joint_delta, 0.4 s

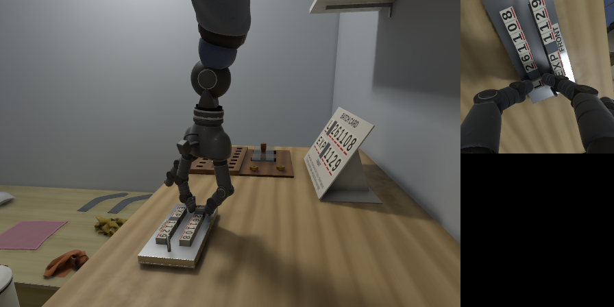R joints 92 111 -125 119 -60 -11 27, 262 -677 846, 0 10 -99, 39 91 9, 63, tips 0 -18 176, 15 17 179, -15 118 160. Torso joints 836. Base. Camera -299 -848 1122, 94 18 -27, 19 -98 -1

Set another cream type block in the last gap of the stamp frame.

R500502499502504496498501t500493500i500504500m500500500 B500500500
